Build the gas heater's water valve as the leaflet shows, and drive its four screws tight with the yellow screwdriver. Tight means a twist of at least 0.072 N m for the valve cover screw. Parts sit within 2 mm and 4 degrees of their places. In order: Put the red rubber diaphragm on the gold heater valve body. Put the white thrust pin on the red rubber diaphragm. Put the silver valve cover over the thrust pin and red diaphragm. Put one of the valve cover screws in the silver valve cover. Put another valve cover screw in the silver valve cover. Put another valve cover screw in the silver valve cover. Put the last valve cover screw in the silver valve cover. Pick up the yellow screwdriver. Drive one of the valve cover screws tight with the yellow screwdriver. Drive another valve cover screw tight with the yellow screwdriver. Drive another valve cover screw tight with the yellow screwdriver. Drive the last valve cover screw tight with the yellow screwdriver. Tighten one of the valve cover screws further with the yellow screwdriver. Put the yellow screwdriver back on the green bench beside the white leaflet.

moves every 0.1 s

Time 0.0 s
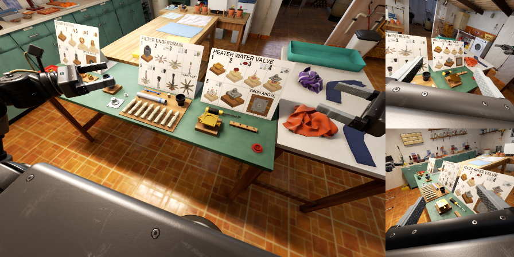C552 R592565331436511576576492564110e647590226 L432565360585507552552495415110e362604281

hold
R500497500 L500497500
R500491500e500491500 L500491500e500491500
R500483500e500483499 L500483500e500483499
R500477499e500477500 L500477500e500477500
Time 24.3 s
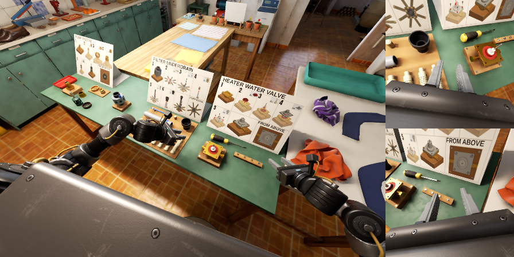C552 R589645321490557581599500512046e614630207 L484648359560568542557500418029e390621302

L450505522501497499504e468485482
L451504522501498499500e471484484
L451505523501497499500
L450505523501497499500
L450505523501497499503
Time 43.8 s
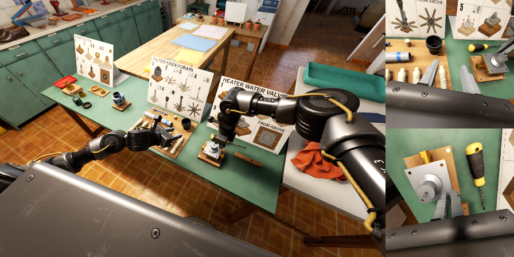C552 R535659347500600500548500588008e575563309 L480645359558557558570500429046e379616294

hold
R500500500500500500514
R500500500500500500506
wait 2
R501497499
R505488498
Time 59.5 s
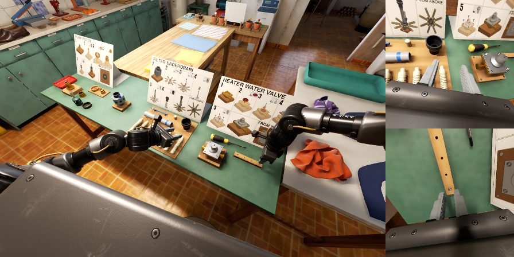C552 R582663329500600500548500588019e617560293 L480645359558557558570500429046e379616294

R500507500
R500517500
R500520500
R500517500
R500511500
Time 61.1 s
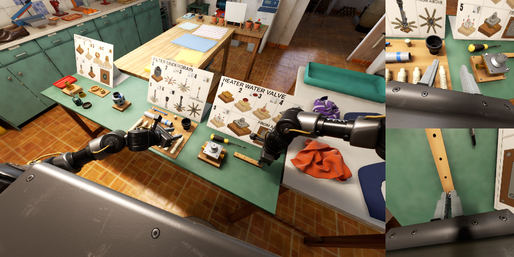C552 R581667329500600500548500588008e616563293 L480645359558557558570500429046e379616294

R470472500
R457477501500500500500
R451484501e469490519
R448486502
R448487501
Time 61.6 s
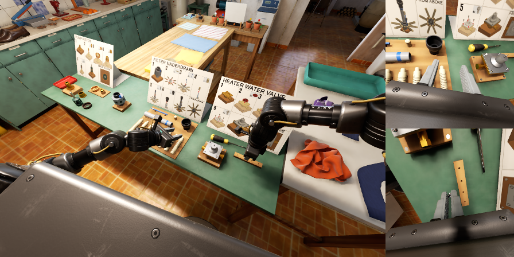C552 R562657330500600500548500588008e603557301 L480646359558557558570500429046e379617294

R448488501
R448488502
R447490503
R447492504
R448496507
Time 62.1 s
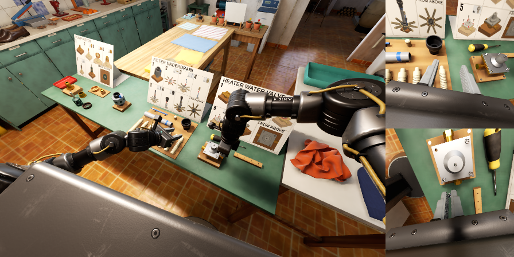C552 R531651332500600500548500587008e581556309 L480646359558557558570500429046e379617294

R451499510
R462504516
R475509520
R488514516
R496516509
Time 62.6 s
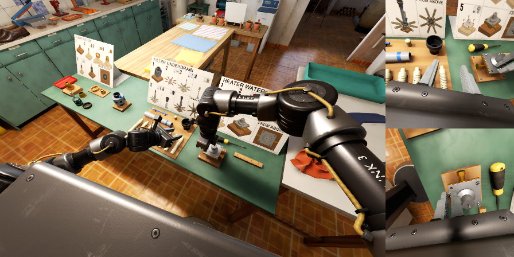C552 R514653339500600499548501588008e561559311 L480646359558557558570500429046e380617294

R501511503
hold
hold
hold
hold
R500501500
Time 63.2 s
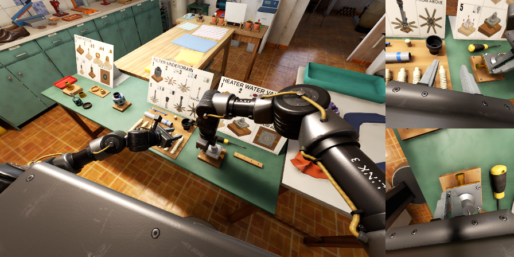C552 R514657340500600500548500588008e560561310 L480646359558557558570500429046e379617294

R500503500
R500505499
R500505499
R500505499
R500506500
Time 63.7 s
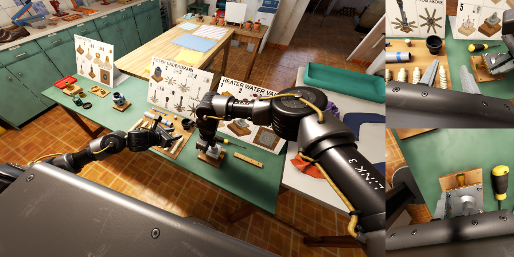C552 R514659340500600500548500587008e559563310 L480646359558557558570500429046e379617294

hold
R500500500
hold
hold
hold
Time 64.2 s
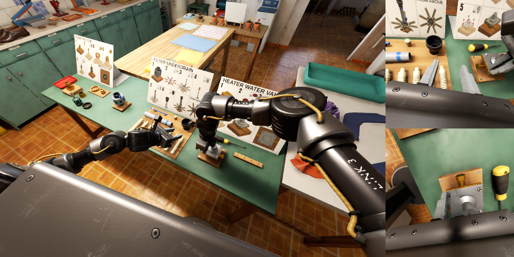C552 R514659340500600500548500588008e559563310 L480646359558557558570500429046e379617294

hold
hold
R500500499500500500514
R500500499500500500506
hold
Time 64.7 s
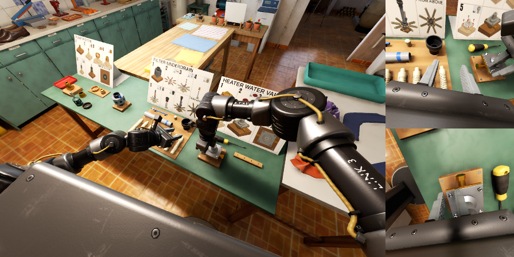C552 R514659340500600500548500588022e559563310 L480646359558557558570500429046e379617294

hold
hold
hold
R501493501 L505496496500504499500
R501481501501500501500 L514487489500512498500
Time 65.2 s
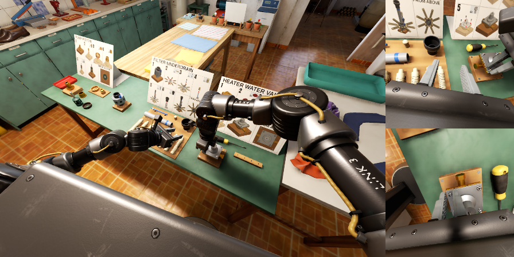C552 R514658340500600500548500588014e559562310 L481645358560557556569500427046e379616294

R504468503502499504511 L523478481499520498505
R509458508504499508500 L530471474499526496500
R514454511505499512520 L533468471500529495500
R518453514506499514500 L535466469501531493497
R522460517506498515508 L533466469501530492500
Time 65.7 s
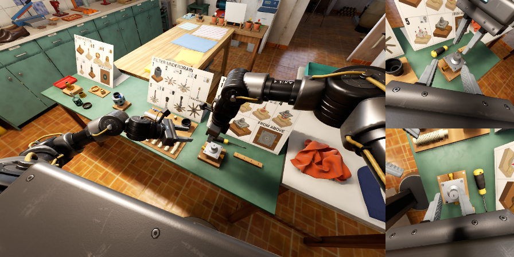C552 R520634346482598509546501589039e579550309 L498629343585549519524496403048e381608308

R529469521506498515500 L531466470501529491500
R534484525507499516500 L529468472502527490500
R536502526507499516500 L526472475502523490500
R533520524507499516500 L522476479502519491500
R526533519508499516500 L516482484501515493500
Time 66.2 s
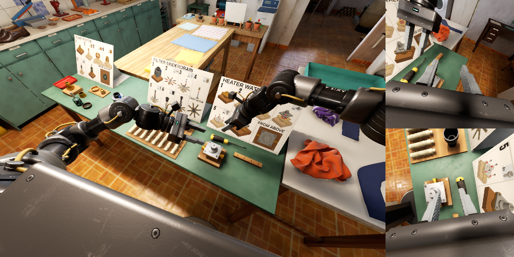C552 R537634358454587520544502590039e606555300 L511614330592535483482499402048e391607319

R518542515508499515500 L510487489501510495505
R513545511507499513500 L504494495500505498500
R509544508507499512500
R507539506506499511500 L499499500500500500497
R506532505505500509500
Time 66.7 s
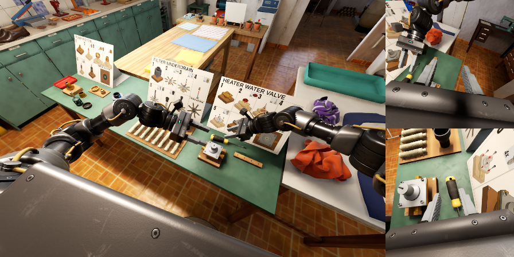C552 R544655363436571529541501591039e612577291 L513612328592532477475500403052e394607322

R505524504504500507500
R503517502 L500500500
R501508501501500502500
hold
hold
